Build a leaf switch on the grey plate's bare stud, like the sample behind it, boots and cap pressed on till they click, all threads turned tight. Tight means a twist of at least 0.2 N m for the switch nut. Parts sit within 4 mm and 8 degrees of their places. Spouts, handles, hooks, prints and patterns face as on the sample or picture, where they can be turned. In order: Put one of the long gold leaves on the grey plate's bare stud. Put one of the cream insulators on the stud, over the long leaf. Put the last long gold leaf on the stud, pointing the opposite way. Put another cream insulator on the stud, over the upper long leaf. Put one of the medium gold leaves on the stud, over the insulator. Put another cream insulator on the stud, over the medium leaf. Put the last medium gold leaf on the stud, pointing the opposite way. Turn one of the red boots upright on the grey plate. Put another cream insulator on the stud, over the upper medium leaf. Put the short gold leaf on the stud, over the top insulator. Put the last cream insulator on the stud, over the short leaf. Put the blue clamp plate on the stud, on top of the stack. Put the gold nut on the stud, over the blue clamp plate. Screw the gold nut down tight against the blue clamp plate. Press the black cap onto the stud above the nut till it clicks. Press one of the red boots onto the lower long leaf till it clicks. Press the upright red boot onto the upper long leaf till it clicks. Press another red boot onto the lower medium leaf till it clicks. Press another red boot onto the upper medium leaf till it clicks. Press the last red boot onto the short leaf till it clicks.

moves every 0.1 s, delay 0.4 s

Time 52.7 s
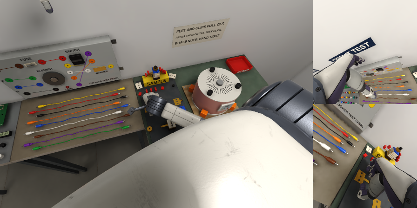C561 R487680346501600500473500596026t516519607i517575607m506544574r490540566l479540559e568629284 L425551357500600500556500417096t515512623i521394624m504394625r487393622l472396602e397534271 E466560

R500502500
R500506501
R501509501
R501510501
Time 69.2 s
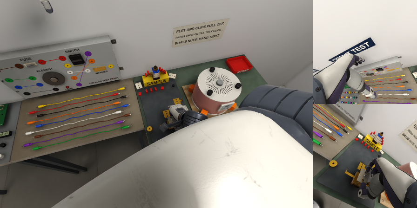C561 R518669322496600497474502596023t516521607i517573607m506545563r490542556l478542551e601610264 L425551357500600500556500417096t515512623i521394624m504394625r487393622l472396602e396534271 E466560

R500505500
R500506500
R500506500
R500505500
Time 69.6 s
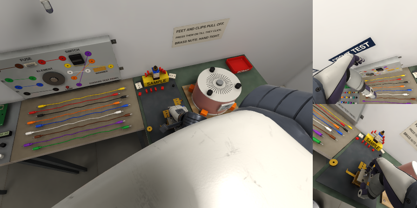C561 R518671322496600497474502596023t516521607i517573607m506545563r490542556l478542551e601610264 L425551357500600500556500417096t515512623i521394624m504394625r487393622l472396602e396534271 E466560

R500505500e501499503
R500506500e501499503
R500506500
R500505500
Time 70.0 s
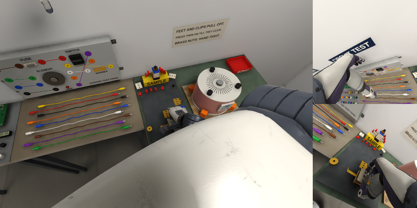C561 R518674322496600497474502596023t516521607i517573607m506545563r490542556l478542551e600611263 L425551357500600500556500417096t515512623i521394624m504394625r487393622l472396602e396534271 E466560

R500505500
hold
hold
hold
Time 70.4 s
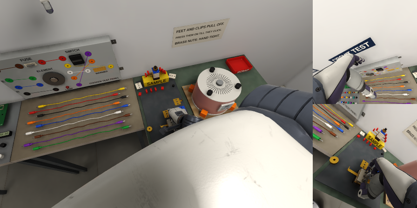C561 R518676322496600497474502596023t516521607i517573607m506545563r490542556l478542551e600611264 L425551357500600500556500417096t515512623i521394624m504394625r487393622l472396602e396534271 E466560

R500500500
hold
hold
hold
Rt501513495i502488497r500501499
